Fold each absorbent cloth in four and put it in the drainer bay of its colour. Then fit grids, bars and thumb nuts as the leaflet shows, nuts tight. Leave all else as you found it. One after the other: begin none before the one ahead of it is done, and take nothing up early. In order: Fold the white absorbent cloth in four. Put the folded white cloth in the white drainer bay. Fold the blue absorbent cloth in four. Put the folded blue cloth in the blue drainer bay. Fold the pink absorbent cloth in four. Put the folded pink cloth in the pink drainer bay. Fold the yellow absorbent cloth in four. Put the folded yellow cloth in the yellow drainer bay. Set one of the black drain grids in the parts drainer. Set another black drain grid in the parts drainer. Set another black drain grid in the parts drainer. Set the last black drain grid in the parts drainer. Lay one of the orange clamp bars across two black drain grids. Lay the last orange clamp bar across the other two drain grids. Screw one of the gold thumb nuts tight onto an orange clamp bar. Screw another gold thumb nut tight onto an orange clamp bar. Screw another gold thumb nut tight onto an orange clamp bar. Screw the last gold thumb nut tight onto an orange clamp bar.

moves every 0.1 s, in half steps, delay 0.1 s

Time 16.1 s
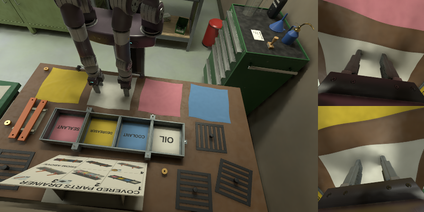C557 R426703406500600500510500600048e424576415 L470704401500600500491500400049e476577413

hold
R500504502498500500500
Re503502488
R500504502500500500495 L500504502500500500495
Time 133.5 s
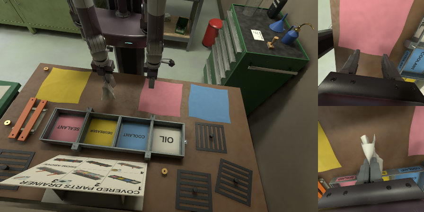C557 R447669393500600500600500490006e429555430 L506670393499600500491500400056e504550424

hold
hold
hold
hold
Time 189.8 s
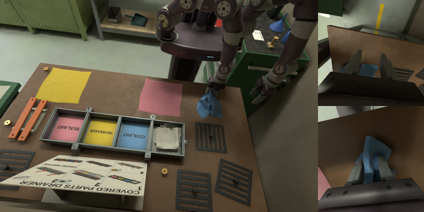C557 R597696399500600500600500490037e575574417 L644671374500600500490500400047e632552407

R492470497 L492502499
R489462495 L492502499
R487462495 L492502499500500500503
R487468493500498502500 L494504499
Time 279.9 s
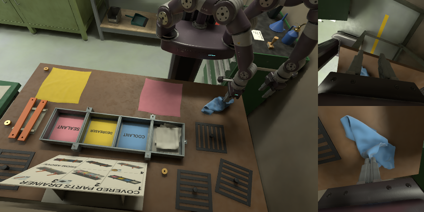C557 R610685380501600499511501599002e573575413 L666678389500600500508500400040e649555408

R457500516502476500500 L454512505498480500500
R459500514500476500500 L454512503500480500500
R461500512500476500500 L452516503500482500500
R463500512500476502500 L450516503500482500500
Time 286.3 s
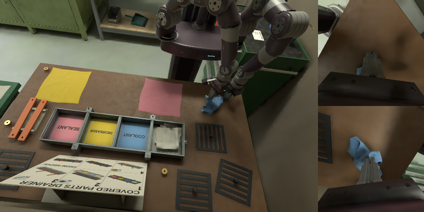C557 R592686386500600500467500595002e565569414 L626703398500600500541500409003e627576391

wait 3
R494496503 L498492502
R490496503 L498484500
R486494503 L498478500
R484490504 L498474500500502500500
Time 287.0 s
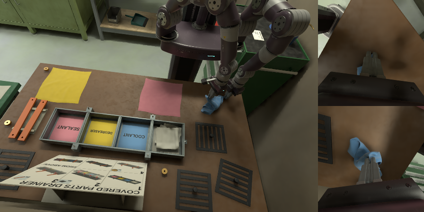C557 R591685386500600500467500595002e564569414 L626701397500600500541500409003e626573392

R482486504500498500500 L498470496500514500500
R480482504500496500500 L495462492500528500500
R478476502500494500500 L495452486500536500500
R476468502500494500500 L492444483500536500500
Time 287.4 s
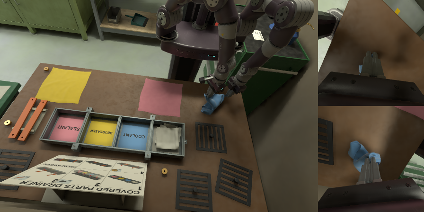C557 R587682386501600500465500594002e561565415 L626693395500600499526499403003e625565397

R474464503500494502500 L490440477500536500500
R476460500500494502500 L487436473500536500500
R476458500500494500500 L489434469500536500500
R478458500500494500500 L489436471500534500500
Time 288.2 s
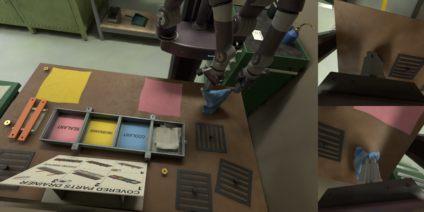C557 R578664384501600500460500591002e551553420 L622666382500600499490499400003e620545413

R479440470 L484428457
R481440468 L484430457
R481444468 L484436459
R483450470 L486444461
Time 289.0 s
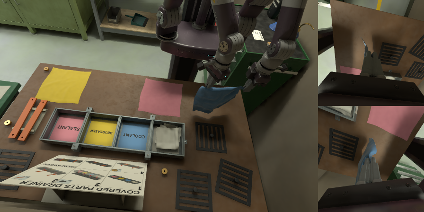C557 R572644370501600501460500591002e543548421 L617643365500600500490500400003e617539418

R487470473e495500494 L491470473e499496490
R489474475e497500490 L491474475e500502496
R491476475 L494476477
R492482477 L496482478
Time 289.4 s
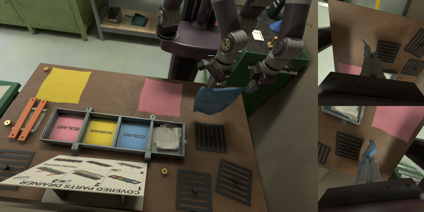C557 R570638364501600501459500591002e542547419 L615638359500600500490500400003e617539417

R492488485 L497490486
hold
R498498502
hold
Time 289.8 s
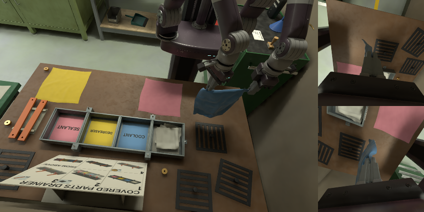C557 R569637362501600500459500591002e542546418 L615637357500600500490500400003e617539416

hold
hold
hold
hold
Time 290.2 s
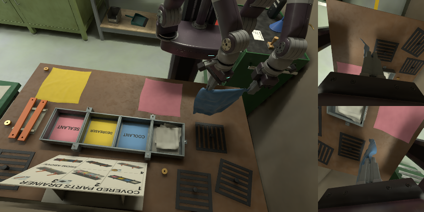C557 R569637362501600500459500591002e542547418 L615637357500600499490499400003e617539416

hold
hold
hold
Re504492496 Le500502498
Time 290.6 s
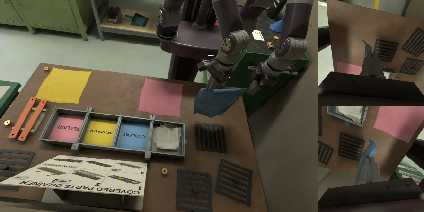C557 R569637362501600500459500591002e542546418 L615637358500600499490499400003e617539416

hold
hold
hold
hold
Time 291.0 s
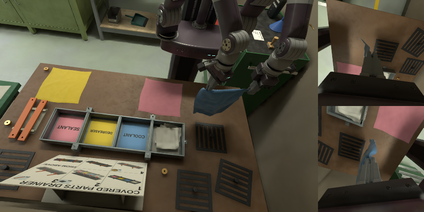C557 R569637362501600501459500591002e543545417 L615637357500600500490500400003e617539416

hold
hold
hold
hold
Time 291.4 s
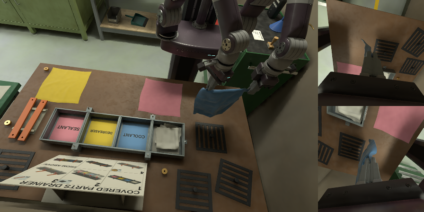C557 R569637362501600500459500591002e543545417 L615637357500600499490500400003e617539416

hold
hold
hold
hold
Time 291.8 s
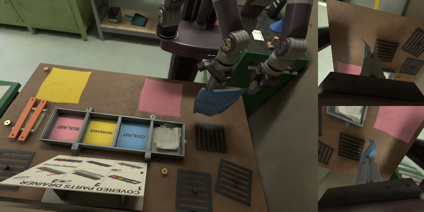C557 R569637362501600500459500591002e543545417 L615637357500600499490500400003e617539416

hold
R498500500 L498498500
R497502490 L497502492
R496506482 L496506482
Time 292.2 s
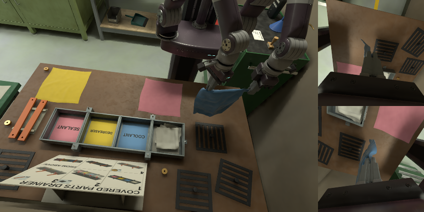C557 R569637361501600500459500591002e543546416 L615637357500600500490500400003e617540415

R496510482 L498510480
R497512488 L499512486
R498514498 L500512498
R499514506 L499512508
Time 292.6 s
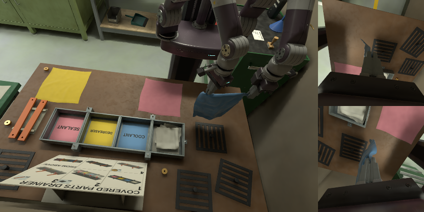C557 R569640358501600501459500591002e543548414 L615640353500600500490500400003e616542411

R499514514 L500514516
R500516520 L500516520
R501516526 L503516526
R501518532 L503516530
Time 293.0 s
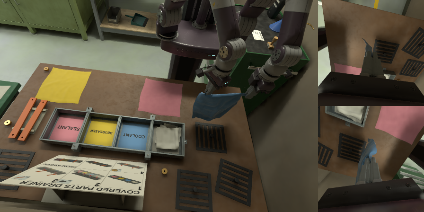C557 R569644361501600500460500591002e544548414 L615643357500600499490499400003e616542412

R503516534 L503516534
R504516536 L504516538
R502516536 L504516536
R501518534 L501518534
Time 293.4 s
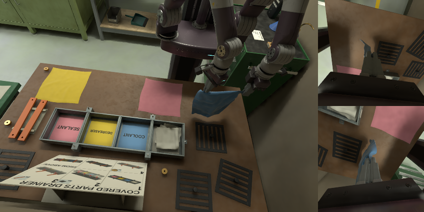C557 R570647368501600500460500591002e544547417 L616647364500600499490499400003e617541415

R503520532 L501518532
R503520532 L503520534
R501520534 L503520534
R502522536 L503522534
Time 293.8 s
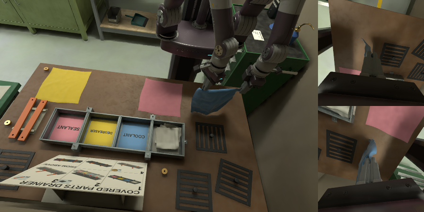C557 R570652375500600500460500591002e545546419 L616652370500600499490499400003e617541417

R504526536 L504526536
R502530536 L504530536
R502534536 L502534536
R504538538 L502536538
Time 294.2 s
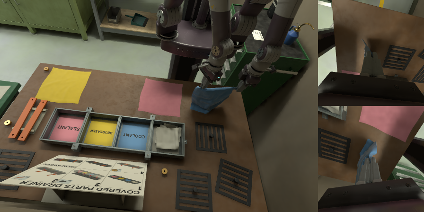C557 R571658382500600500460500591002e547547420 L617658378500600499490500400003e617542416

R504538538 L504536538
R504538538 L504538538
R502538536 L503538534
R501540534 L501538534
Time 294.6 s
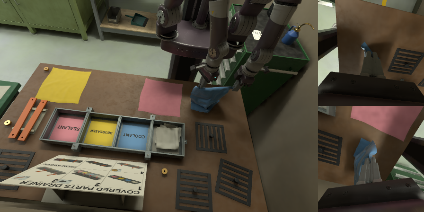C557 R572667389500600500460500591002e550550420 L618667385500600499490499400003e618545413

R501538532 L501536534
R503538532e510510499 L503536532e501518472
R503538534e523518492 L503538532e502510482
R503538532 L503538532e502528478
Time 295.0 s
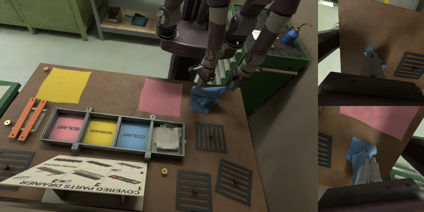C557 R572675396500600500460500591002e554554419 L618675391500600500490500400003e618549408

R503538532 L503538532e503528472
R501538530 L503538530e502530464
R501540530 L501538530e503534466
R501538530 L501538530e503536468
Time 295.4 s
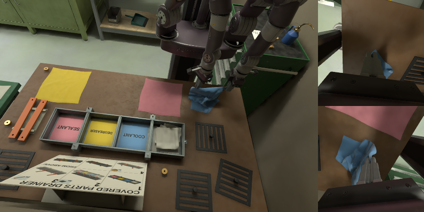C557 R573684402500600500460500591002e559559417 L619684398500600500490500400003e618556402

R501536530 L501534528
R503532526 L503532526
R502530524 L502530524
R500530524 L500530522
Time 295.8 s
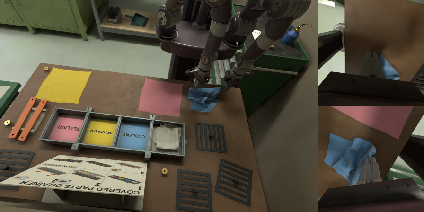C557 R573691407500600500460500592002e564565417 L619691403500600500490500400003e619564396

R500530524 L500528522
R500530522 L500528522
R502526520 L502524520
R502522518 L502520516
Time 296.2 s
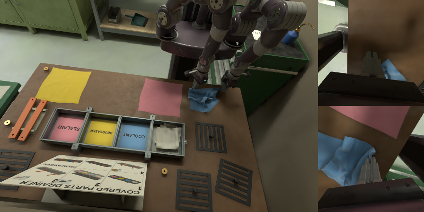C557 R574697411500600500460500591002e568570417 L620697407500600499490499400003e620571392

R499516514 L499516514
R499510510500498498514 L499512510500500500514
R499506508500498498509 L499506506500500500508
Re474508525
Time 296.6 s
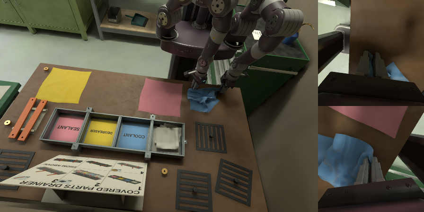C557 R574700414500600500459500591011e569573417 L620700409500600500490500400011e620575391

Re472504525 L498498504
Re470504525
Re470504525
Re470504525
Re470504525
Re470504525
Re470504525
Re470504525
Re470504525
Re470504525
Re470504525
Re470504525
Re470504525
Re470504525
Re470504525
Re470504525
Re470504525
Re470504525
Re470504525
Re470504525
Re470504525
Re470504525
Re470504525
Re470504525
Re470504525
Re470504525
Re470504525
Re470504525
Re470504525
Re470504525
Re470504525
Re470504525
Re470504525
Re470504525
Re470504525
Re470504525
Re470504525
Re470504525
Re470504525
Re470504525
Re470504525
Re470504525
Re470504525
Re470504525
Re470504525
Re470504525
Re470504525
R498498502500500500511e470504525 L498500502500500500512
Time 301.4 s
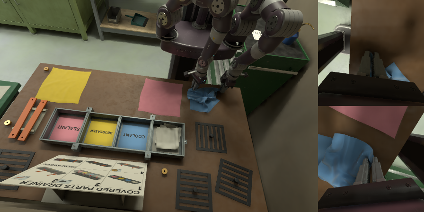C557 R574700414501600500459500591011e569573417 L620700409500600500490500400011e620575391

Re470506525
Re469506527
R498500502
Re469506527
Re469506527
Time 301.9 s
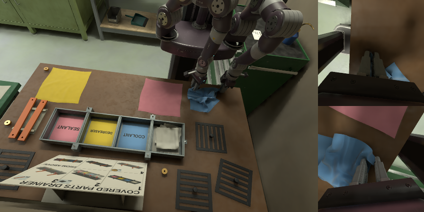C557 R574700414501600500459500591022e569573417 L620700409500600500490500400018e620575391

R500496502500500500504 L500496502500500500503
R498486502 L500486502
R498474500500500500505 L498474500500500500504
R498466500e472472521 L498466498e497480508
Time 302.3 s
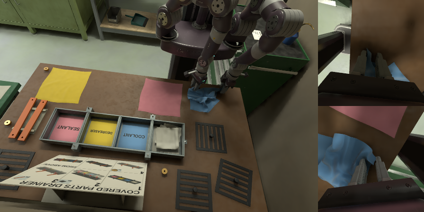C557 R574699414501600500459500591030e569571418 L620698409500600500490500400030e620572392

R498464498500504500503e476470517 L498464498500500498503e496460521
R498468496502516500500 L498468496
R497476492502528500503 L497476492500500500503
R499484486500534500500 L497482488
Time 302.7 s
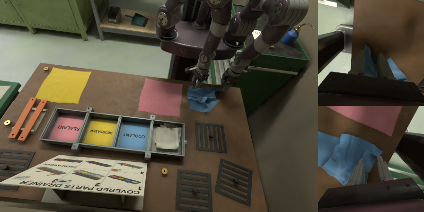C557 R574692413500600500466500594036e564565420 L620692408500600500490500400036e620565396

R496484482500536500503 L496484482500500500503
R496486480500536500500 L496486478
R496488476500536500503 L496488476500500500503
R495492474500534500500 L496490476
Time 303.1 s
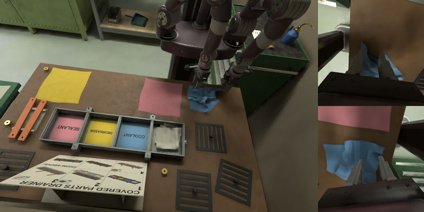C557 R574689409500600500491500600042e562563419 L619689404500600500490500400042e619561398

R495494474500532500500 L495494474
R493498473500522500500 L493498473
R493502473500508500504 L491502473500500500505
R491506469 L485506471
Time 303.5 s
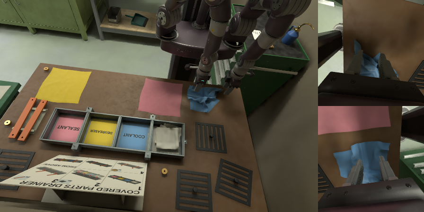C557 R573688403500600500511499599046e560563415 L619688398500600500490500400047e618561397

R489508467 L481510468
R486512463498500500500 L476512466
R484514465 L476514466498500500500
R490510479 L484508480
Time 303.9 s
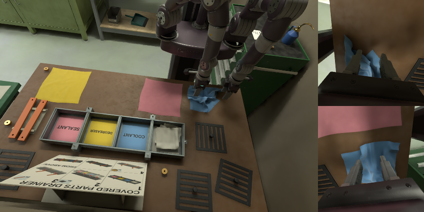C557 R571691395500600500510500599046e558567410 L615691391500600500490500400047e614564394

R495502494498500500505 L493502495498500500505
R498498502 L500498502
R500498504500500500497
L500498502500500500497
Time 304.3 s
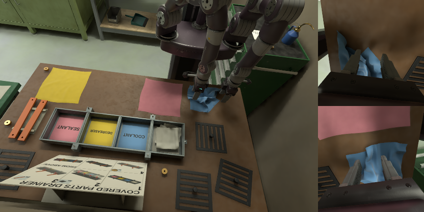C557 R570692393500600500510500599050e558567410 L613692389500600499490499400052e613564394

hold
hold
L498498502
hold
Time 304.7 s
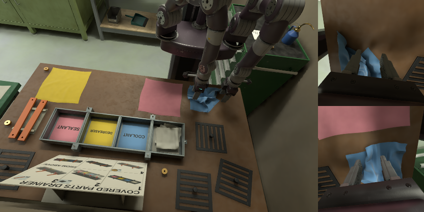C557 R570692393500600500511500599048e558567409 L613692389500600500490500400049e613564394

hold
hold
B496500500
B483500500
R498498504 B467500499
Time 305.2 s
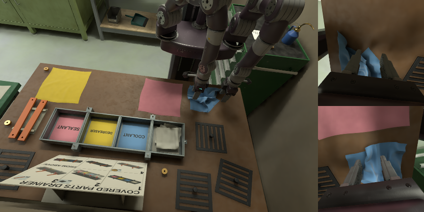C557 R570692395500600501511499599048e558567412 L614692391500600500490500400049e613564396

B455500499
B451500499
B456500500
B468500500
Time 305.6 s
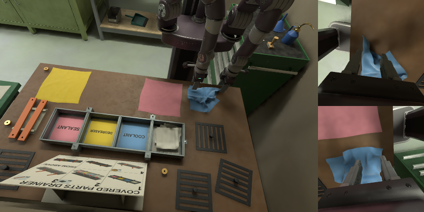C557 R572691416500600500511500599048e560567431 L615691412500600499490499401049e615564415

B485500500
hold
hold
hold
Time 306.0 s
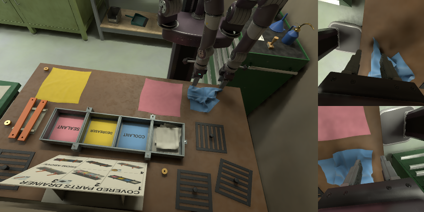C557 R572692418500600500511500599048e560567434 L616692413500600500490500401049e615564418

hold
hold
hold
hold
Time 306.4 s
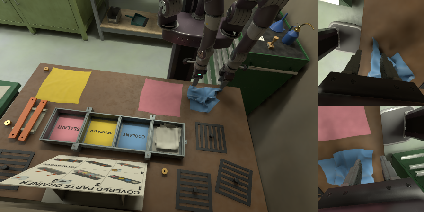C557 R572692419500600500511500599048e560567435 L616692415500600499490499401049e615564419

hold
R499510492500500500497 L506508495
R499520486500500500494 L511516493500500500505
R500524484 L515518492
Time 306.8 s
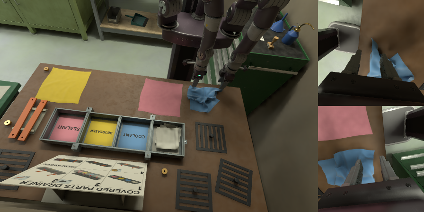C557 R572694417500600500511499599042e561569433 L617694413500600500490500401049e617566417

R500524484498498500497 L513518493
R499522490 L508518495
R499518494 L504518498500498500506
R500516498500500500500 L502518500500498500506
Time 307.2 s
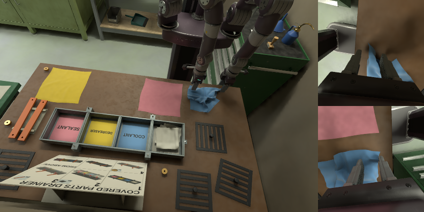C557 R573699414500600500510500600039e562574430 L619698411500600500490500400055e619570414

R498516502 L500518502500500500496
R498514502 L498518502
R498514502 L498518500
R498512502 L498512502
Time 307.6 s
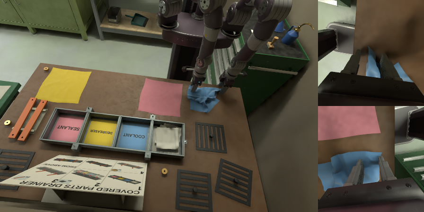C557 R573703414500600500510500600039e562577428 L619702411500600500490500400051e619574412

R500508500 L498508502
hold
hold
R498504502 L500498502
